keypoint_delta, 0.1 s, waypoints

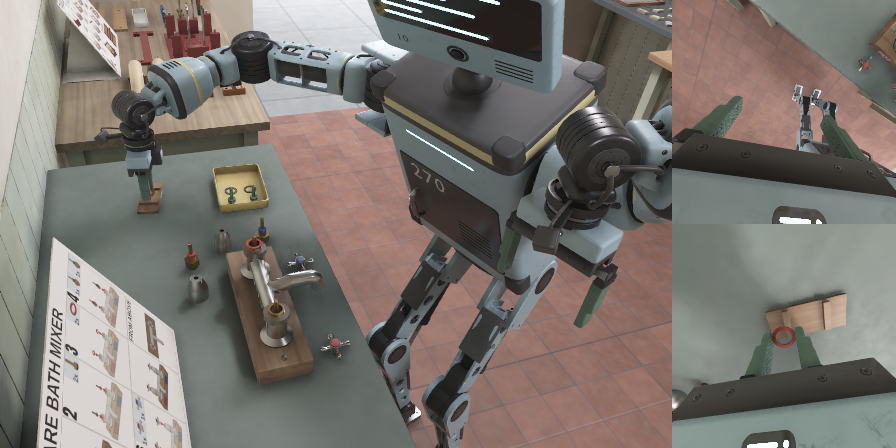R -403 798 1117, 0 100 -1, -13 1 99, 31. L 295 508 532, 0 100 0, -62 0 79, 110. Base. Camera 850, 3 62 79, 100 -5 0

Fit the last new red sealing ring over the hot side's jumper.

R512482485501500504502500495 L500500500 B500500500
